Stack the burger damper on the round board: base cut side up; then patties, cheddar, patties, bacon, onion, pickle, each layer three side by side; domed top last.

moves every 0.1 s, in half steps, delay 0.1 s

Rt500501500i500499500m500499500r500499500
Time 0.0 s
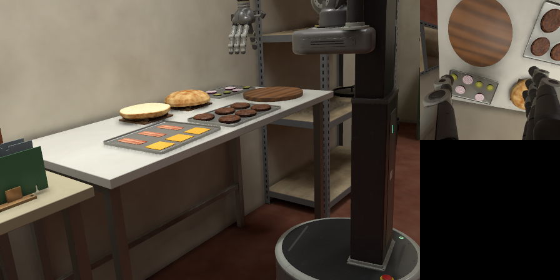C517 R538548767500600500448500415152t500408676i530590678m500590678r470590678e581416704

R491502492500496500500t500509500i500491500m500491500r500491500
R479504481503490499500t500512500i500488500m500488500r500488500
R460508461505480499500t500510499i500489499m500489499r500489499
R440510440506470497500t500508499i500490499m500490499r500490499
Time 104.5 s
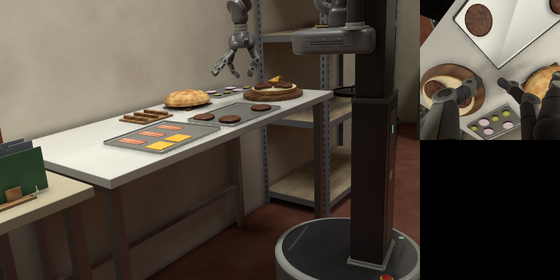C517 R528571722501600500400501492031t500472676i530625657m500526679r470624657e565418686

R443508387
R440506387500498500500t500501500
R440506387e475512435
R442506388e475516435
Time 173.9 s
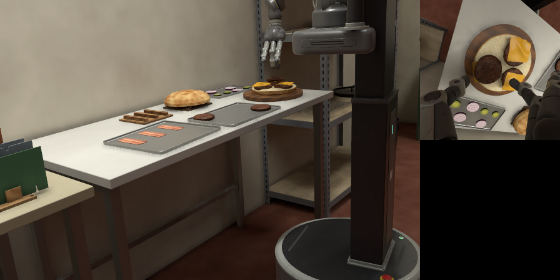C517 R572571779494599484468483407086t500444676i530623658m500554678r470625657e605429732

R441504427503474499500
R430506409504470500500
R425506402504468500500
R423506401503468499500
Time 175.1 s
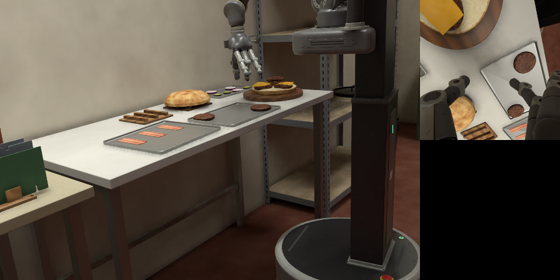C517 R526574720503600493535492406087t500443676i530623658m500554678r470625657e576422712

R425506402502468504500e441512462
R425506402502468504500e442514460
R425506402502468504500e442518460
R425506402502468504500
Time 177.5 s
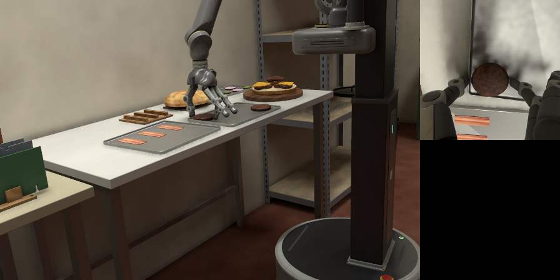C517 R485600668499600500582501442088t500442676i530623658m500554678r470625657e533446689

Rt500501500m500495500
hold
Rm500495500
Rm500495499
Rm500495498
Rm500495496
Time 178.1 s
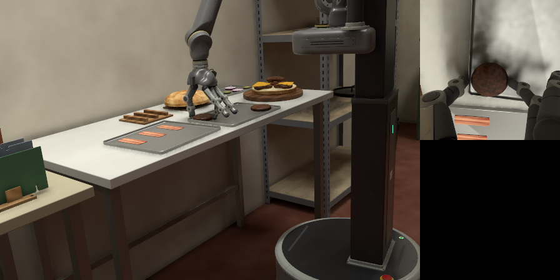C517 R485600668499600500582501442083t500442676i530623658m500549678r470625657e533446689

Rm500494492
Rm500495492
Rt500501500m500495492
Rm500495492
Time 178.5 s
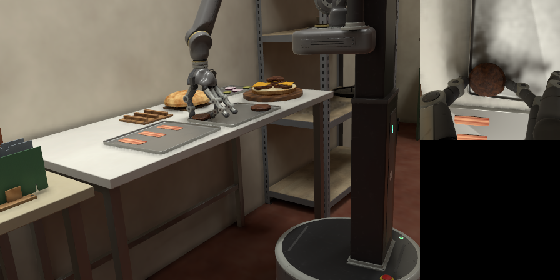C517 R485600668499600500582501442076t500442676i530623658m500542670r470625657e533446689

Rm500494492
Rm500494494
Rt500501500m500494497
Rm500495499
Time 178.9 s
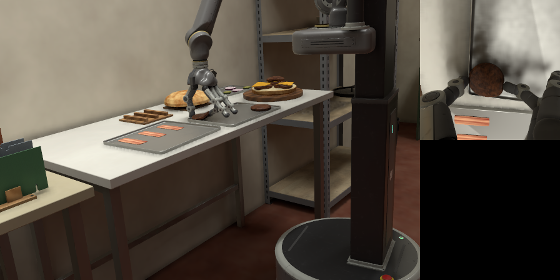C517 R485600668499600500582501442071t500442676i530623658m500536661r470625657e533446689

Rm500495499
Rt500498501m500495500
Rt500496501m500495500
Rt500495500m500495500
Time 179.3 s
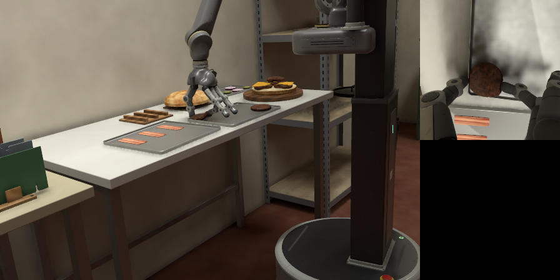C517 R485600668499600500582501442068t500440676i530623658m500531660r470625657e533446689

Rt500496500m500494500
Rt500496500m500494500
Rm500494499
Rm500494499
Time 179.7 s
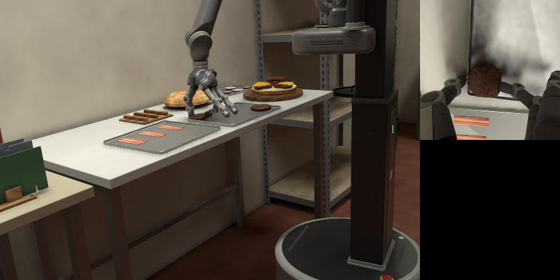C517 R486600668499600500582501442068t500435676i530623658m500527661r470625657e533447689

R497500501t500498500m500494499
Rm500494499
Rm500494500
Rm500494500
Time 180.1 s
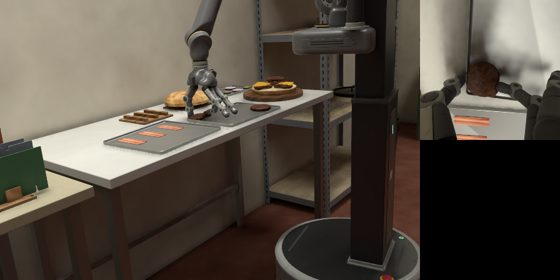C517 R485600668499600500582501442065t500433676i530623658m500522660r470625657e533447689

Rt500499500m500494500
Rt500499500m500494499
Rt500499500m500493499
Rt500499500
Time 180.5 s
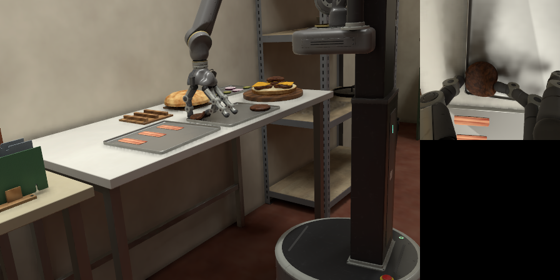C517 R485600668499600500581501442062t500432676i530623658m500517661r470625657e533447689

Rt500499500m500494499
Rm500494499
Rt500499500m500494499
Rt500501500i500501499m500498498
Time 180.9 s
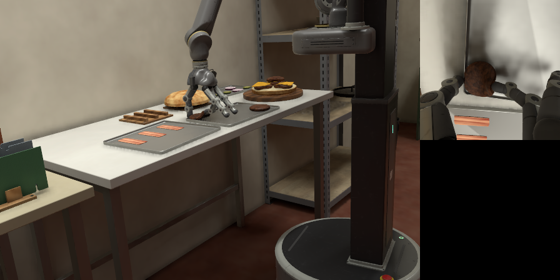C517 R485600668499600500581501442060t500430676i530623658m500513661r470625657e533447689

Rt500506501i500499500m500495497r500498502
Ri500497502r500496504
Ri500498502r500495504
Ri500500499r500496504
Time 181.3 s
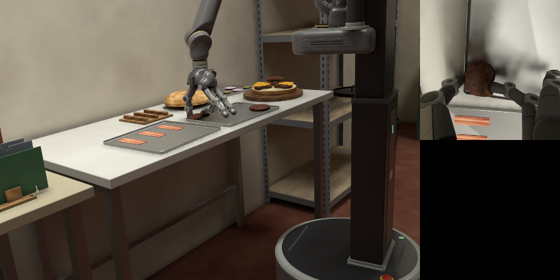C517 R485600668499600500581501442056t500431676i530617663m500510659r470622660e533447689

Ri500501499r500496503
Rr500495504
hold
R502504501499500497500r500497502
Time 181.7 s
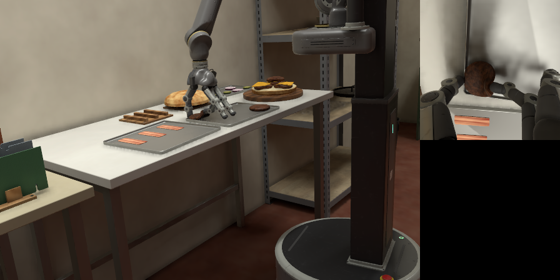C517 R485600668499600500582501442055t500431676i530614666m500510659r470616664e533447689

hold
R500506500498500496500r500499501
R500508500r500498501
R502510501498500496500
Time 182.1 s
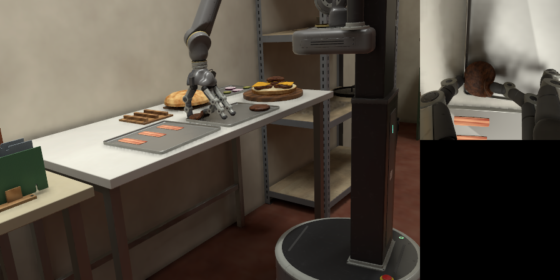C517 R485600668500600500582500442055t500431676i530614666m500510659r470614666e533447690

R503510499496500495500r500499500
R501510498494500494500
R501510498497500494500t500507501i500502498m500496499r500499501
R501512498497500494500i500501499m500496498r500496503
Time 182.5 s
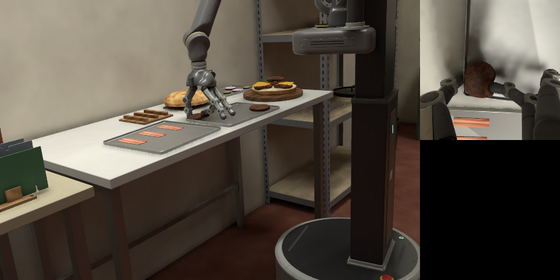C517 R485601668502600498581497442056t500430676i530614666m500510659r470612666e533449692

R503514499495500493500t500508501i500501499m500495498r500495504
R503514499t500509501i500502499m500495498r500494504
R499500502500500500500t500510501i500501499m500495498
Rt500510501i500501499m500495497
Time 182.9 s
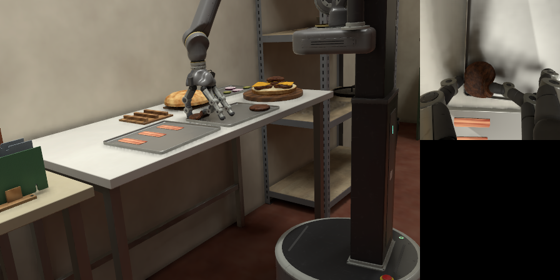C517 R485601668502600498581497442053t500432676i530612668m500508658r470607671e532449692

R501502498t500510501i500498501m500494497r500496502
Rt500510501i500494504r500496502
Ri500493504r500495503
Ri500493504r500494503
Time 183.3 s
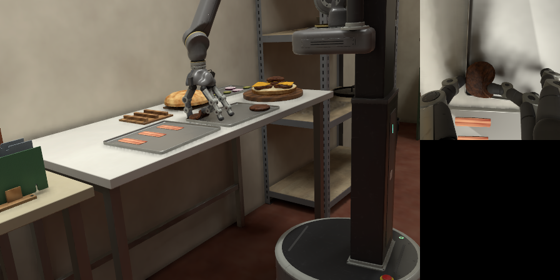C517 R484600669502600499581498442047t500434677i530608670m500505655r470602673e533448691

Ri500495503
Ri500494503
Rr500497501
Rr500497501
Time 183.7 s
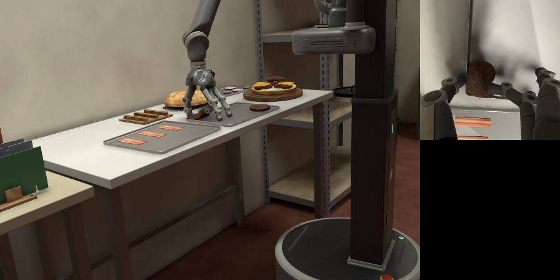C517 R484600669502600498581498442046t500435677i530600674m500504655r470597675e533449692

Ri500497501
Ri500497501
Ri500497501
R500500500500500500500i500498501
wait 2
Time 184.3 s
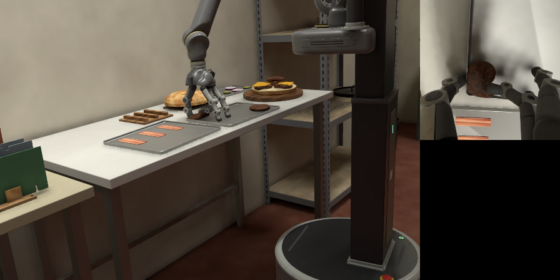C517 R484600669501600499581498442044t500436677i530595676m500504655r470594676e533448692

Rt500507500
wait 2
Rt500505500m500499500
Rt500501500i500503499m500502502r500503499
Rt500498500i500508496m500504503r500508496
Rt500499500i500511494r500511494
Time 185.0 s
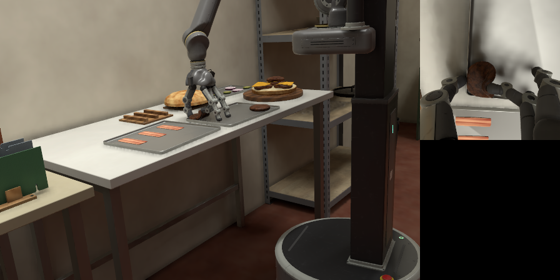C517 R484600669501600499581498442046t500436677i530597676m500505655r470596676e533448692

Ri500511494r500511494
Rt500502500i500507496m500499500
Rt500503500i500502499m500497499r500503499
Rt500504500i500499501r500499501
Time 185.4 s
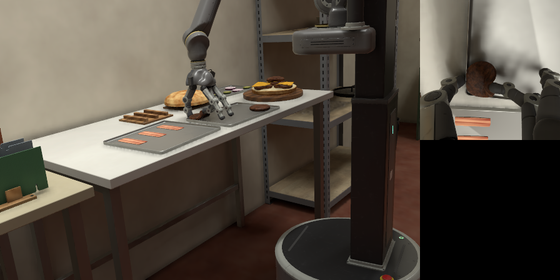C517 R485600668501600499581498442051t500434677i530608670m500509657r470608669e533448692

Rt500505500i500497502m500496499r500497502
Rt500502500i500498501m500499500r500498501
Rt500501500i500501499m500500501r500501499
R500500500500500500500t500501500i500504497r500503498
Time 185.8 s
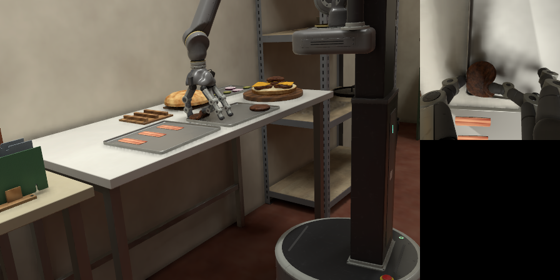C517 R484600669501600499581498442049t500435676i530606671m500508657r470606671e533448691

Rt500501500i500505497r500504497
Rt500501500r500504498
Ri500502498r500503498
Rt500502500i500501499
Rt500503500i500503498m500503503r500502498
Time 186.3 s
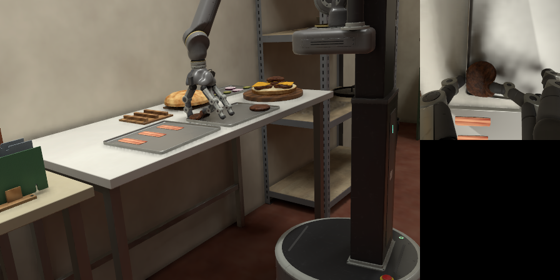C517 R485600668501600499581498442052t500434676i530611668m500509658r470611668e533448691

Rt500505500i500508495m500518512r500507495
Rt500508500i500511491m500538518r500512491
Ri500510492m500533513r500511491
Rt500509499i500505496m500532507
